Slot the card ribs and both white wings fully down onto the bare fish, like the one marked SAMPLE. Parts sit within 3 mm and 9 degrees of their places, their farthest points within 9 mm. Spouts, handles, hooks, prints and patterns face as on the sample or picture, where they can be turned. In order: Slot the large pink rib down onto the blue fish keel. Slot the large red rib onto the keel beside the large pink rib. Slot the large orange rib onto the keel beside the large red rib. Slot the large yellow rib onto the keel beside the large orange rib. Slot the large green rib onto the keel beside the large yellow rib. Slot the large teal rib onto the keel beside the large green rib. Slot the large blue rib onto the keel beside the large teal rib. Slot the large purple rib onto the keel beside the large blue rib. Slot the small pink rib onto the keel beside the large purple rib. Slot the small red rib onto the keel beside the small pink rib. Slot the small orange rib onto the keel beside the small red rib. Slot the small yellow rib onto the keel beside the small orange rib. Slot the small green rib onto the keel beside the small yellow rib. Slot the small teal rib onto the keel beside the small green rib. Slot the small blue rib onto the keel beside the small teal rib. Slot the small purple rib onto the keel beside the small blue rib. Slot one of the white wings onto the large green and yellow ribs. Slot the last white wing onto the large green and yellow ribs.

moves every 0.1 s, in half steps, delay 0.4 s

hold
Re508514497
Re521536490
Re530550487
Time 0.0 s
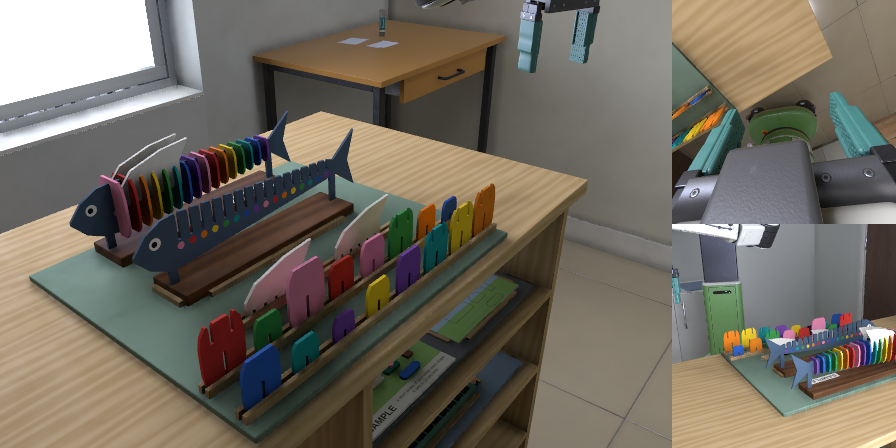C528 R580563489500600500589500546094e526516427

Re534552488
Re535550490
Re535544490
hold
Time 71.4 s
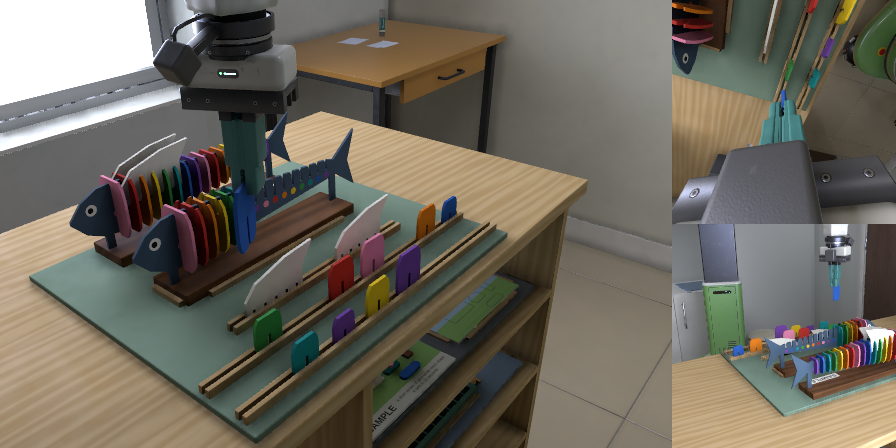C528 R476565391500600500599500483003e527489329

R482500574500462502500e469506561
R482500574500462500500e471506565
R482498572500462500500e475506566
R484498571500464500500e479504564
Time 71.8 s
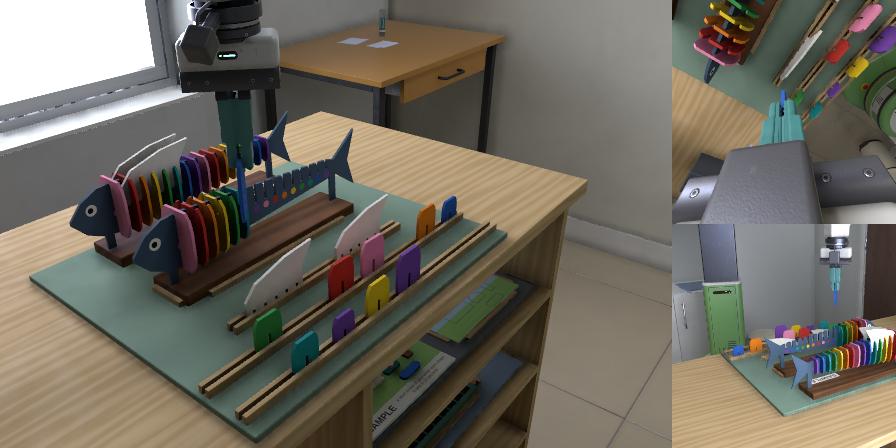C528 R472565407501600500599499511003e518491342

R485500567500464502500e481504562
R485504561500462502500e486508559
R486514551502462500500e490510551
R490522541502464500500
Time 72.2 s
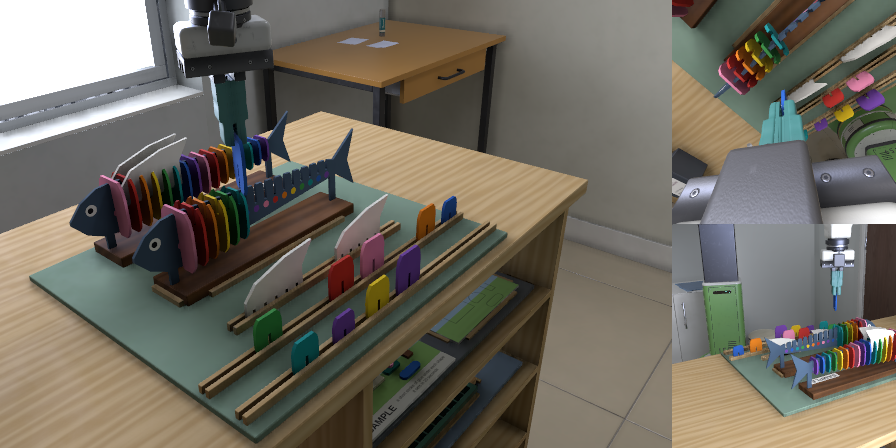C528 R468565424501600499592500539003e512492356

R493526527500470500500
R496522518500478502500
R499512508500488500500
R500504502500496500500
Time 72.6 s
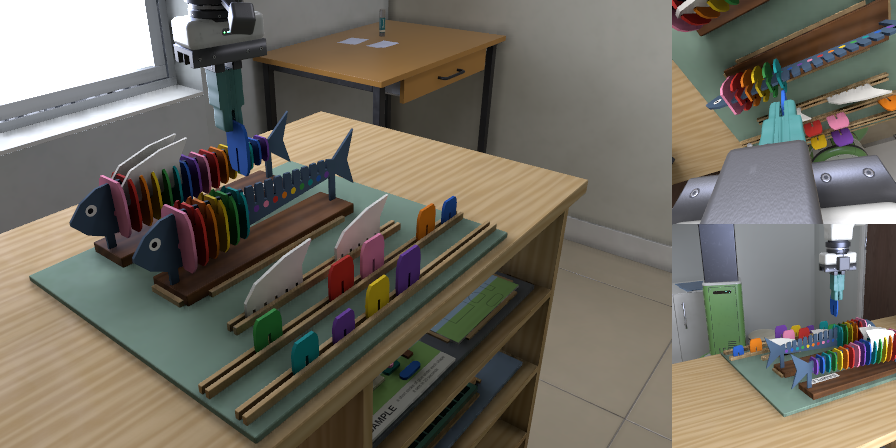C528 R464566437501600500578500563003e509494369

hold
hold
hold
R500504500
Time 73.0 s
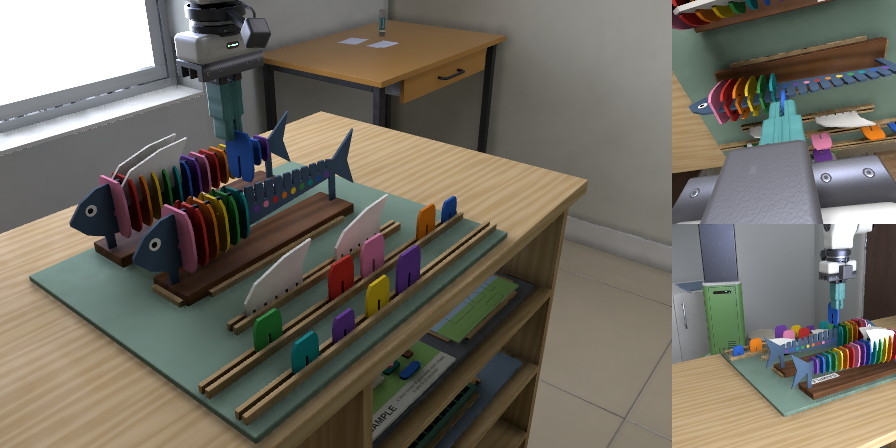C528 R463571441501600500566500575003e509496374

R500512500502500500500
R502520500
R500522498
R500528500
R500532500
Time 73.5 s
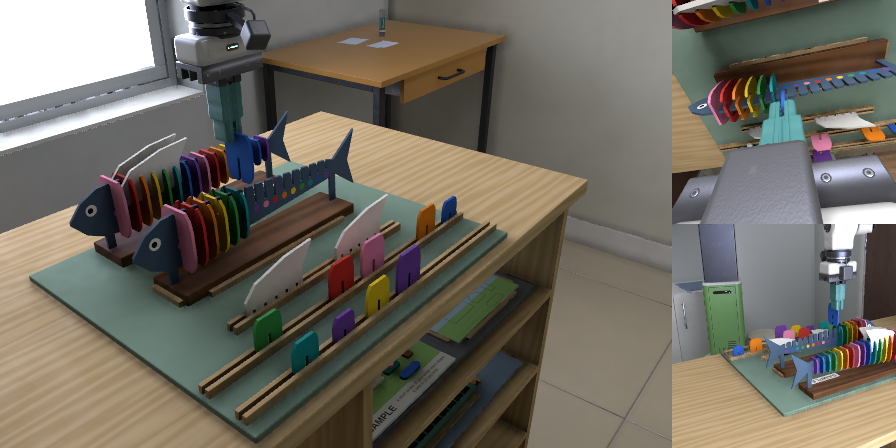C528 R463572441500600500566500575003e509497374

R500536500
R502538498
R502538498
R500538500
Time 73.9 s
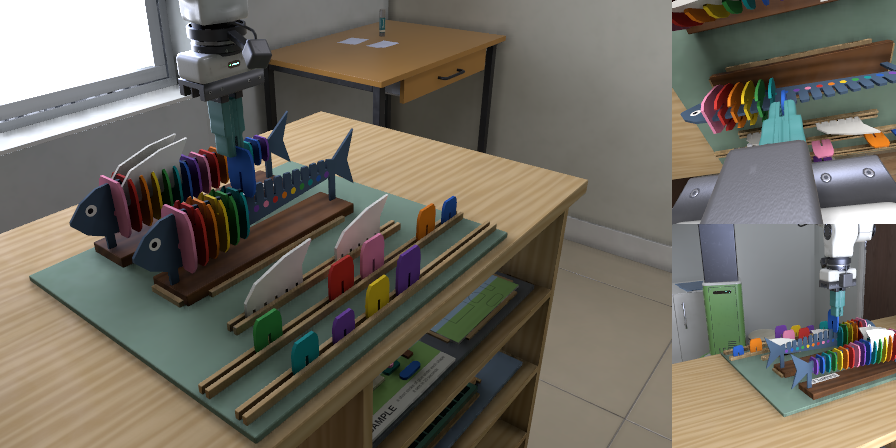C528 R463577441501600501566499575003e509499375

R500534500
R500528500
R500520500e499504506
R500516500
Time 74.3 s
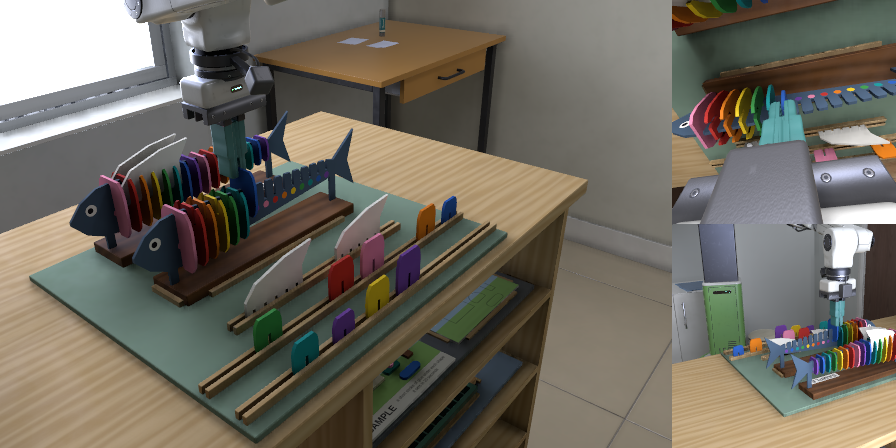C528 R463584441501600501566499575003e511503377

hold
hold
hold
hold
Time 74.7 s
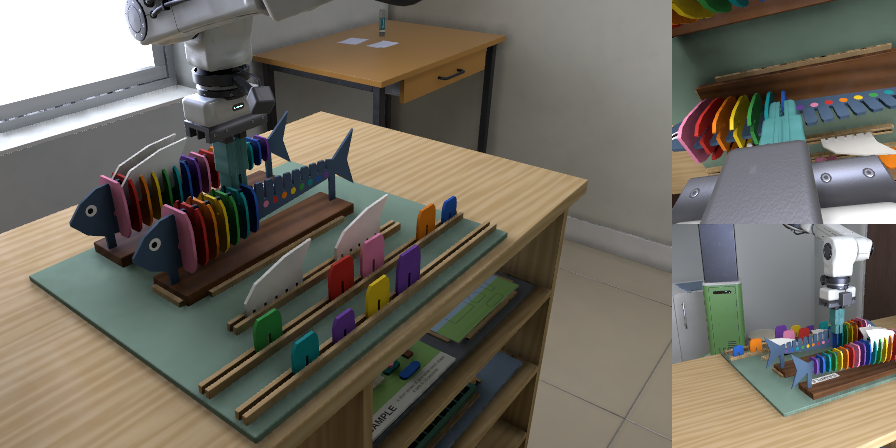C528 R463590441501600500565499576003e511506379

hold
R502504500
R502500500500500500510
R502500500500500500507
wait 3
R500498500
hold
hold
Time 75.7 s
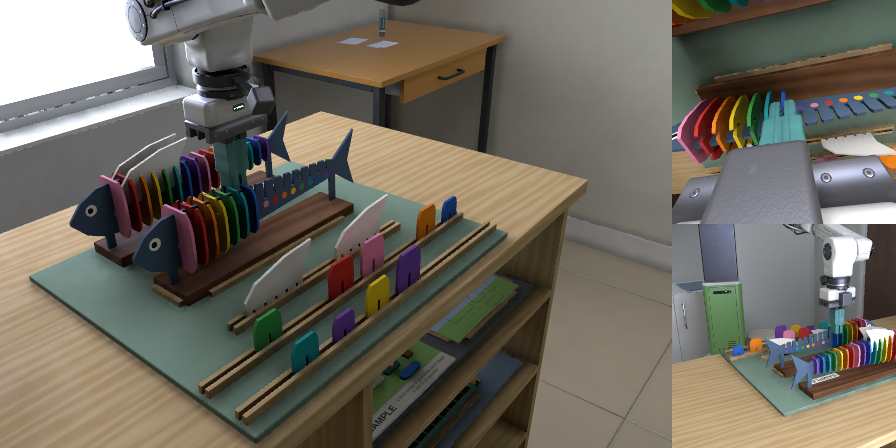C528 R463590441501600500565499576005e511506379

hold
R500486500
R500472500
R502468498500506500500
R506474497500512500510
R515484494500522500500
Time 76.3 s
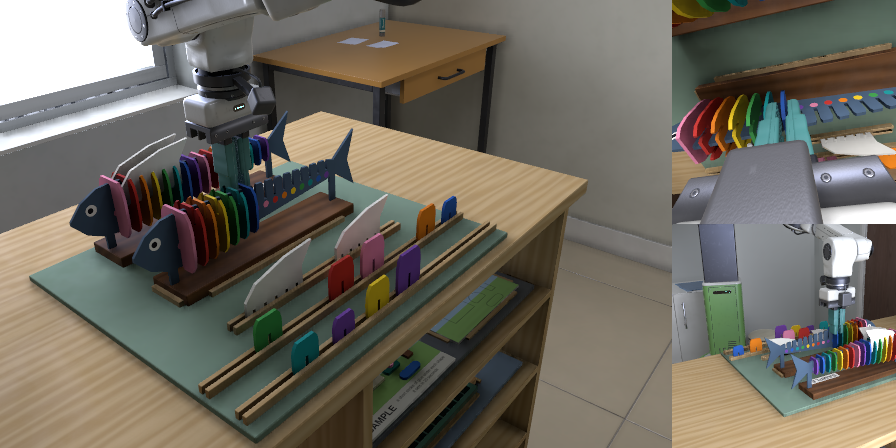C528 R464589441501600500565499576010e511506378

R525494491500532500500
R534498484500538500500
R542498480500538500500e504492462
R549500477500538500500
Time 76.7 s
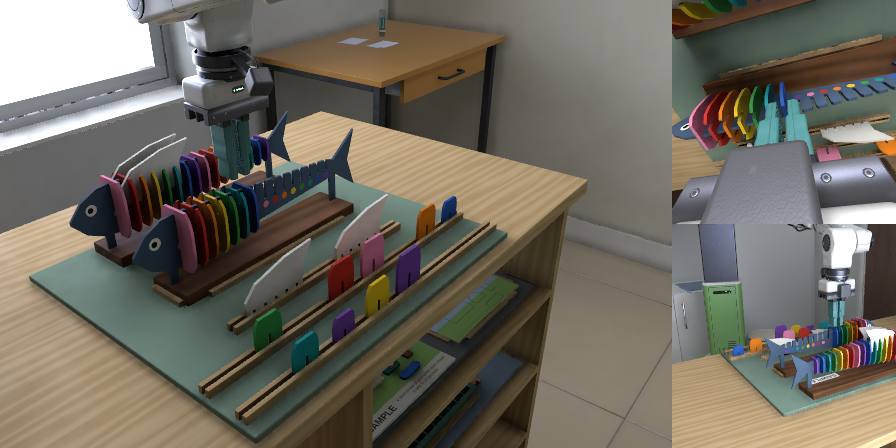C528 R464583441500600501570499571010e511503376

R555500476500538500500
R559500476500538500500
R561500474500538500500
R563504473500538498500
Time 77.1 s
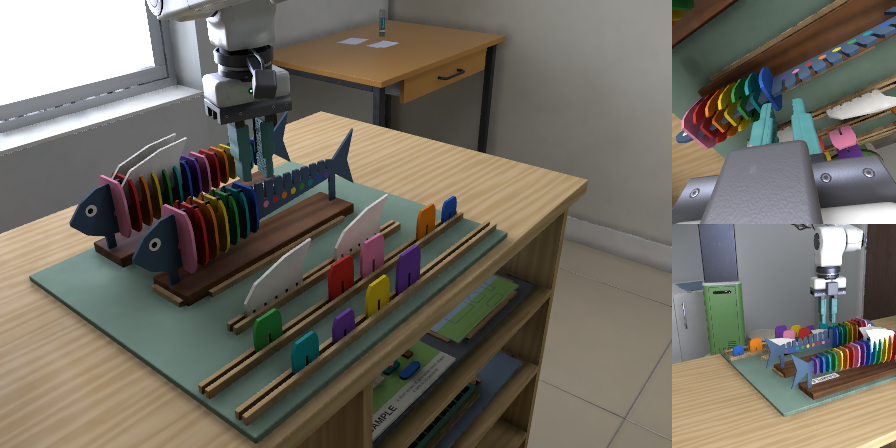C528 R471583438500600500585500552020e511502369

R564508471500538498500
R563512473500538500500
R563514473500538500500e512494467
R563516473498538500500
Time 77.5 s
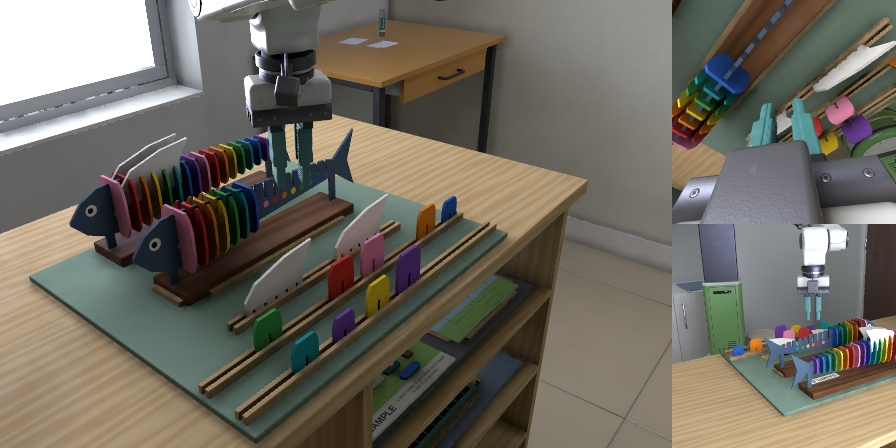C528 R485583432500600500598500522020e514502359

R561518472498536500500
R561520474500536500500
R559520474500538498500
R553518476500538498500
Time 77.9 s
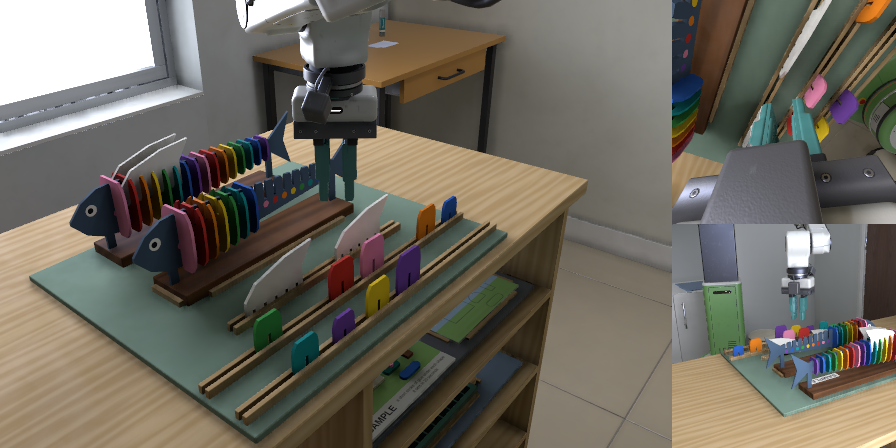C528 R499586426500600500600500493020e518502350

R549516477500538500500
R542514480500538500500
R534512486500536500500
R523508490500532500500
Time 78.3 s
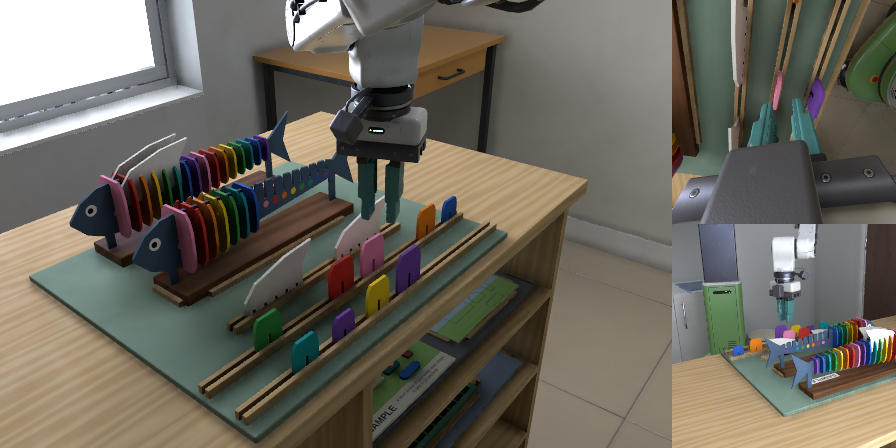C528 R512590420500600500594500466020e521502344

R515504494500524500500
R506502497498512500500
hold
R500500500500500500500
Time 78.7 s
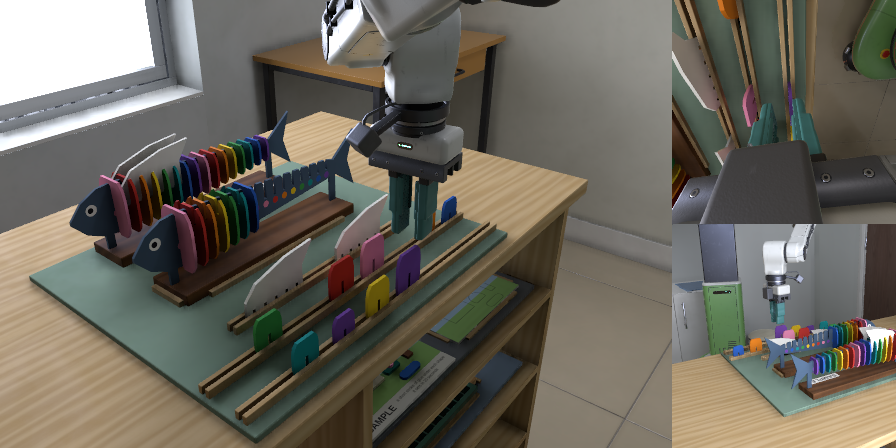C528 R520593416500600500581501441020e522500341

hold
hold
hold
R500508500
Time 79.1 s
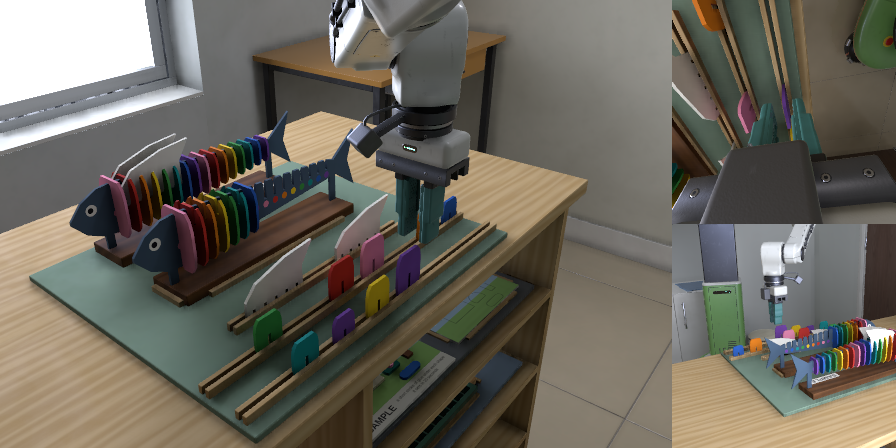C528 R522594416500600500576500435020e521499341

R500518500
R500524500
R500524500500500500480
R500518500
R500510500
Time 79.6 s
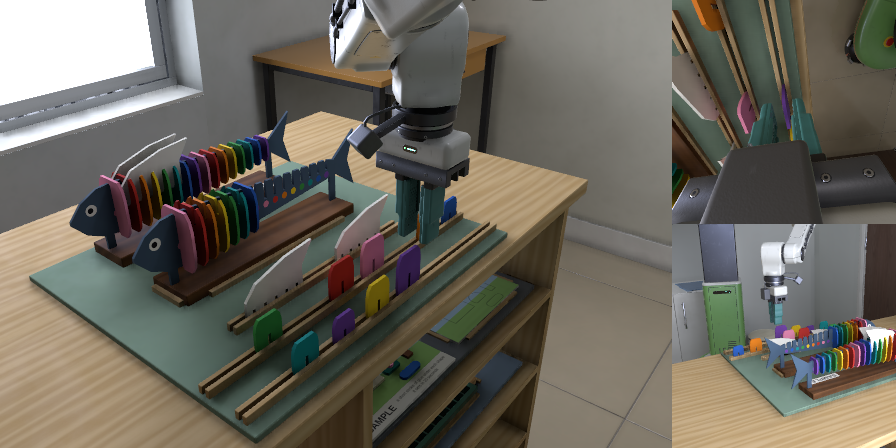C528 R522595416500600500576500435020e522500341

R500504500
hold
hold
R502500500
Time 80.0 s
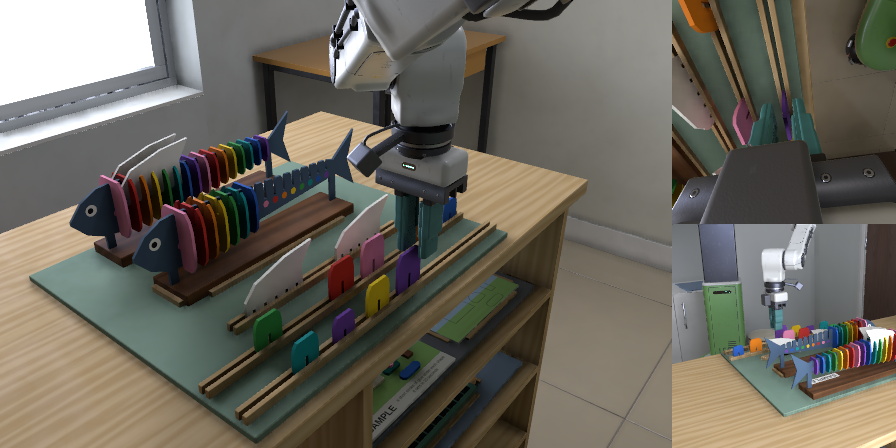C528 R521599416500600500576500435020e522502342

hold
hold
R500500500
hold
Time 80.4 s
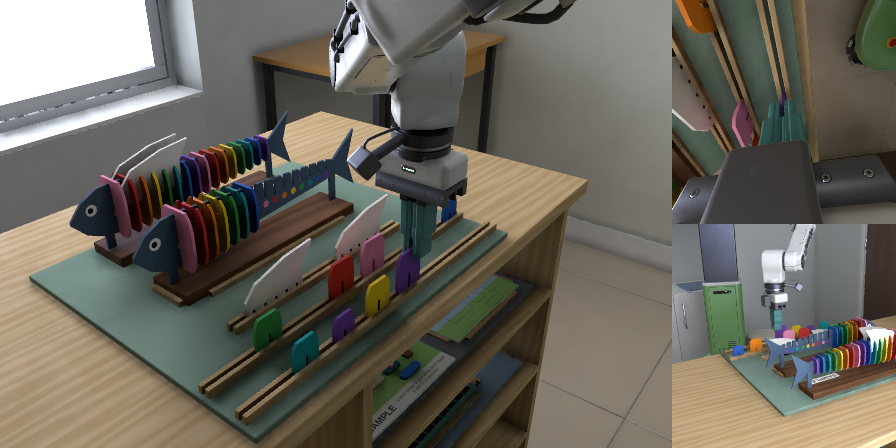C528 R521600416500600500576500435003e522503342

hold
R500486500
R500468500
R496444502500492500500
R491426505500484500500
R485416508500474500500
R476414514500466500500e488458497
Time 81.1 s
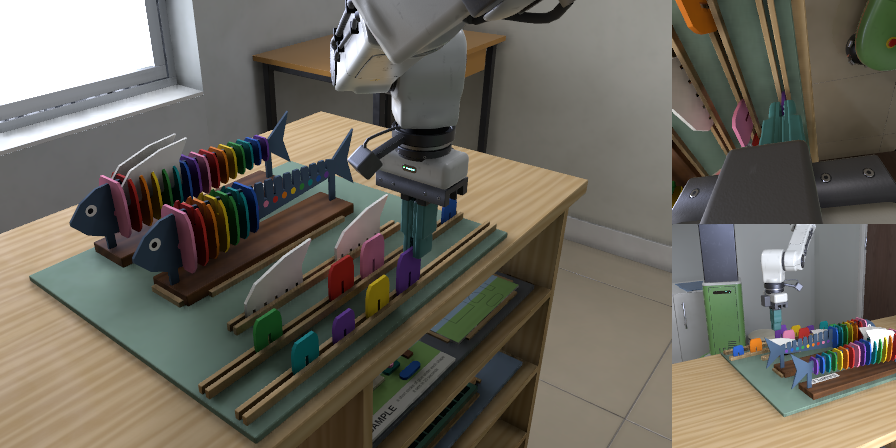C528 R522600416500600500576500435003e522502342

R466424518500464498500
R457438522500464498500
R451462525500462500500
R449484529500462500500
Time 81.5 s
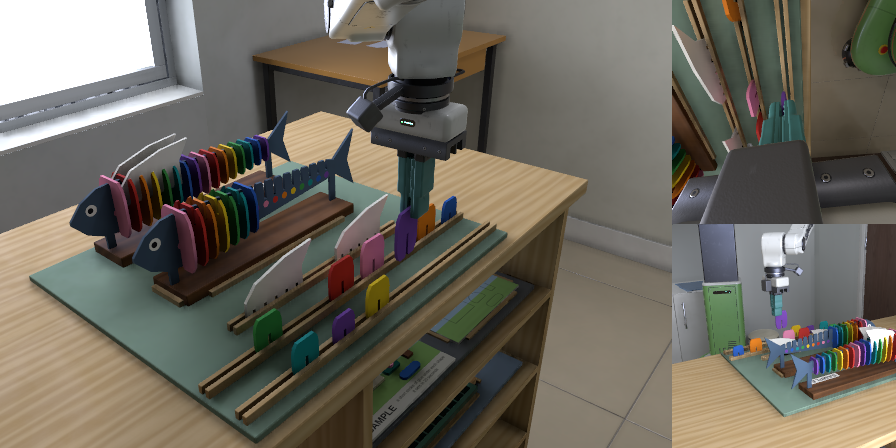C528 R520584417500600500583500444003e521495340

R444498530500462500500
R442500530500462500500
R442500530500464502500
R442500530500464502500
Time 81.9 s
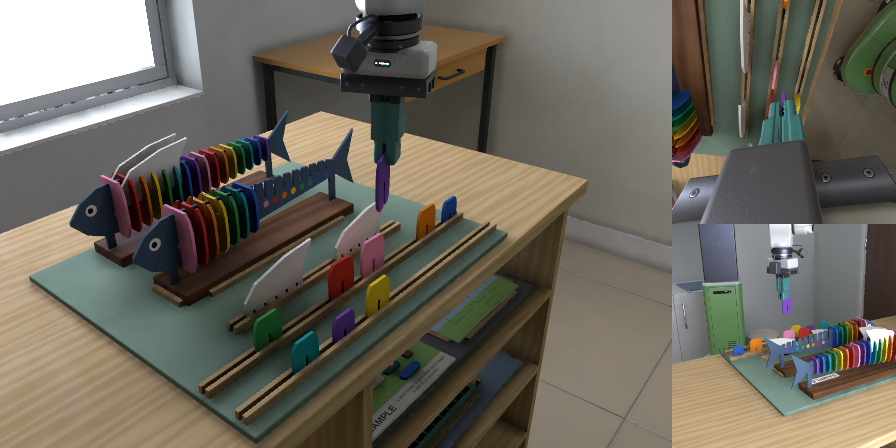C528 R512571420500600500594500465003e518490342

R442500530500462502500
R440500532500462500500e483502542
R440502532500464500500
R440502530500464502500
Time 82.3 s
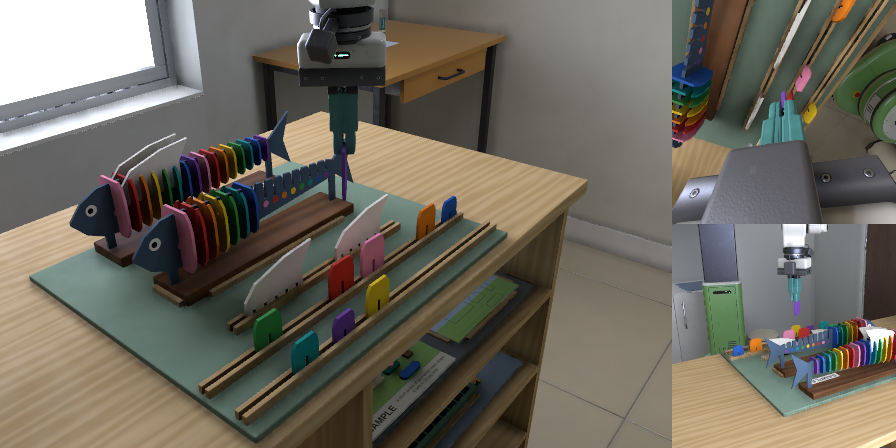C528 R500571427501600500600499494003e515493349

R445502528500462502500
R447502528500462500500
R451502527500462500500
R455502525500464502500
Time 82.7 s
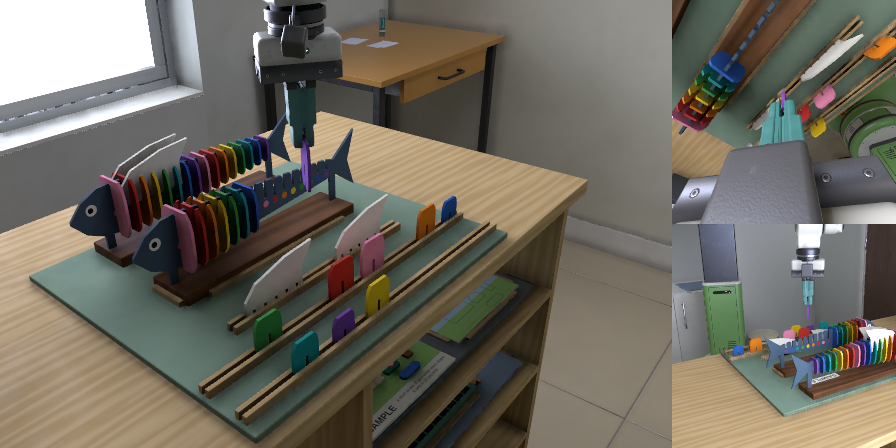C528 R485571435501600500597499525003e511494359

R462502520500464502500
R470502517500464502500e495498530
R479500512500470502500e496494522
R487498507500476500500
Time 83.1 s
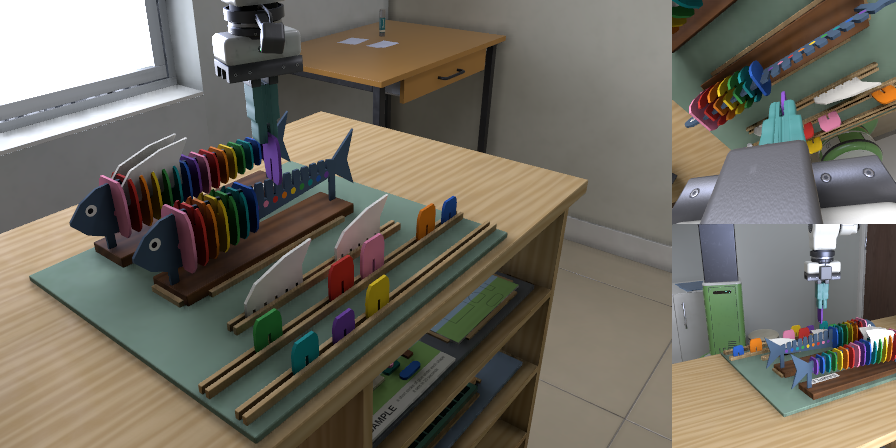C528 R474572441501600499586499552003e509496369

R494500501502486500500
hold
hold
hold
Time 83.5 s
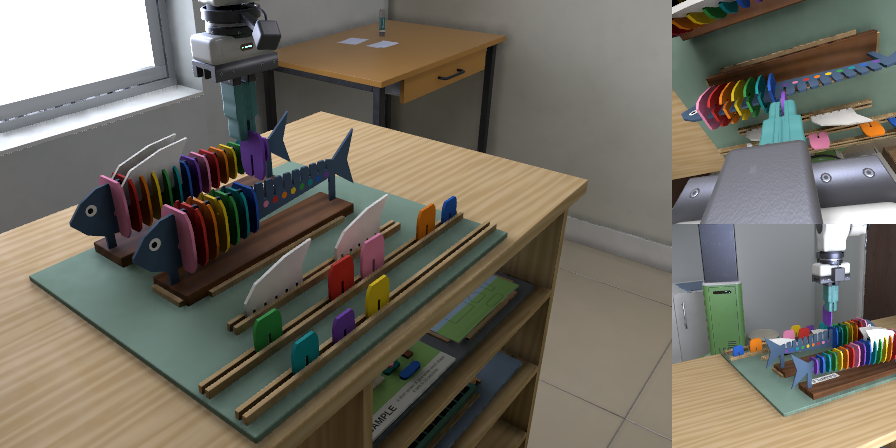C528 R467572444500600499570500572003e508496375

hold
R502506500
R502512500
R502518500
R500522500
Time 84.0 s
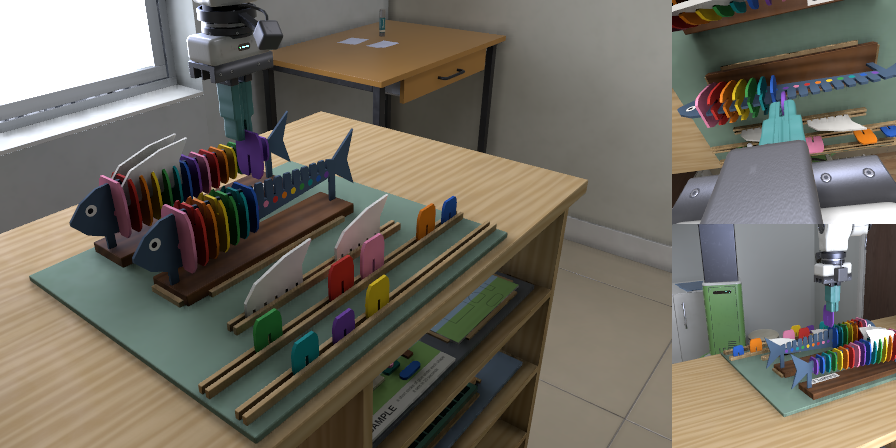C528 R466572445500600500565500576003e508496376

R500526500
R500530500
R500534500
R500538498
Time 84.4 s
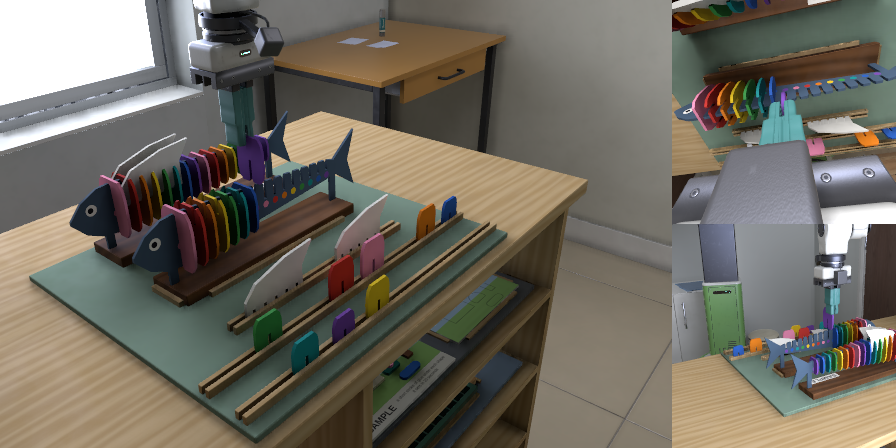C528 R466575445500600500565500576003e508497376

R500538498
R502536498
R500532500
R500528500
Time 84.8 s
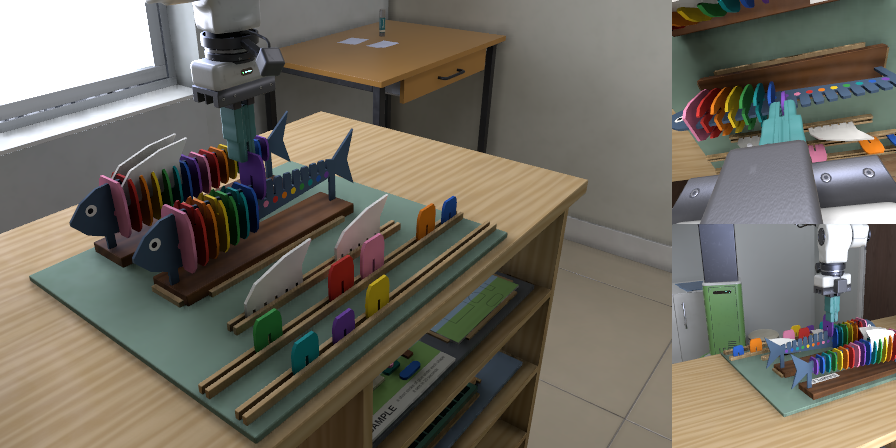C528 R466581445500600500565500576003e509501378

R500522500
R500516500
R500510500
Re500498500
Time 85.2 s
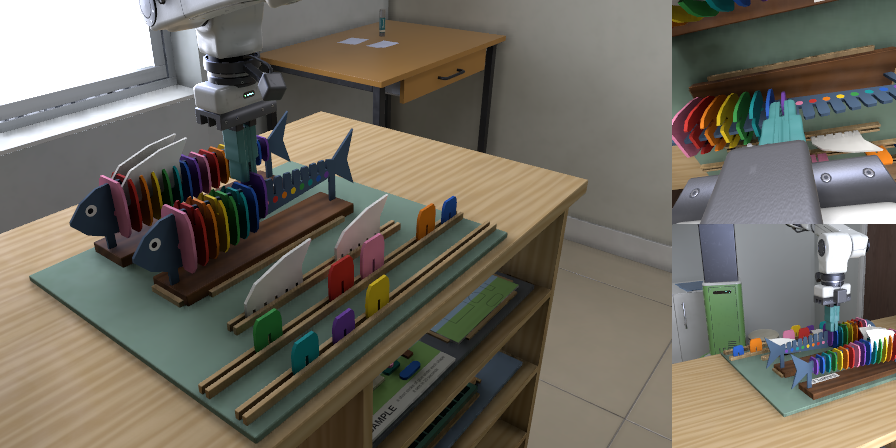C528 R466587444500600500565500576003e511504379

hold
hold
R500506500502500500500
hold
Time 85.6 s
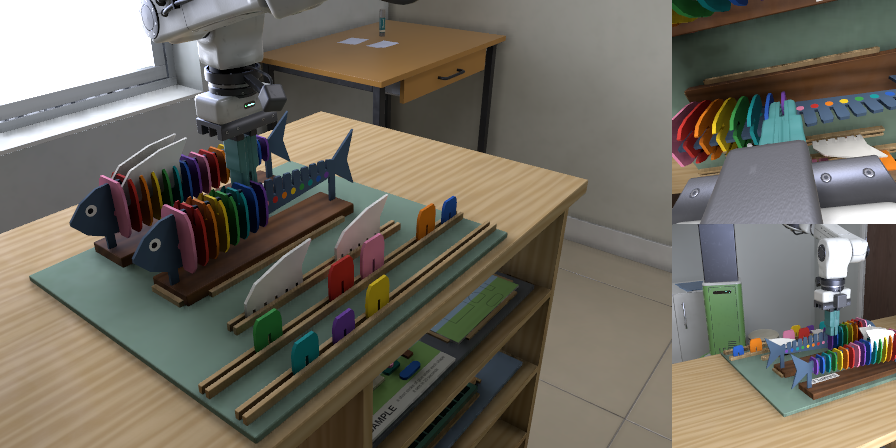C528 R466590445501600500565500576003e511506380

hold
R502504500
R502500500500500500510
R502500500500500500507
